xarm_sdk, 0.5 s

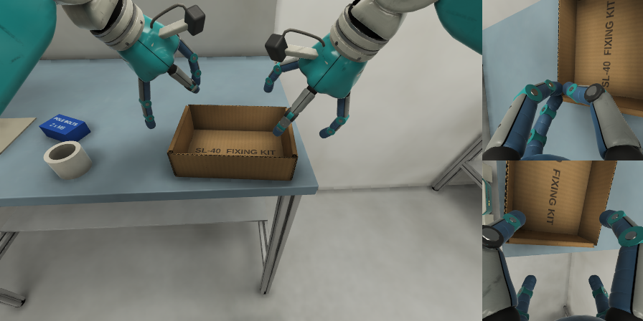R 478 -94 117, 32 27 -91, 80 -59 11, 106, tips 0 -60 123, 59 0 123, 0 59 123, -60 0 123. L 523 89 138, 45 -41 -79, -77 -63 -11, 5, tips 0 9 124, 9 0 124, 0 -9 123, -97 0 107. Base. Head 0 46. Camera 157 0 325, 70 0 -72, 0 -100 0
right.set_servo_cartesian([478.1, -94.3, 117.1, 173.3, -24.1, 56.3])
right.set_gripper_position(712)
right.move_thumb(0.0, -59.5, 122.8)
right.move_index(59.5, 0.0, 123.3)
right.move_middle(0.0, 59.5, 123.1)
right.move_ring(-59.8, 0.0, 123.1)
left.set_servo_cartesian([522.8, 88.7, 137.8, -172.3, -37.0, -55.3])
left.set_gripper_position(32)
left.move_thumb(0.0, 8.9, 123.5)
left.move_index(8.8, 0.0, 123.6)
left.move_middle(0.0, -9.2, 123.3)
left.move_ring(-96.8, 0.0, 107.4)
base.move(0.0, 0.0, 0.0)
head.move(0.0, 45.8)

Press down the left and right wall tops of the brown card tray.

right.set_servo_cartesian([496.8, -87.3, 128.8, 180.0, -35.0, 59.2])
right.set_gripper_position(714)
right.move_thumb(0.0, -59.6, 122.7)
right.move_index(59.2, 0.0, 122.7)
right.move_middle(0.0, 59.2, 122.9)
right.move_ring(-60.1, 0.0, 123.0)
left.set_servo_cartesian([499.1, 116.9, 126.5, -180.5, -34.5, -59.9])
left.set_gripper_position(26)
left.move_thumb(0.0, 8.8, 123.5)
left.move_index(8.2, 0.0, 123.3)
left.move_middle(0.0, -8.7, 122.7)
left.move_ring(-97.8, 0.0, 106.1)
head.move(-0.1, 45.9)
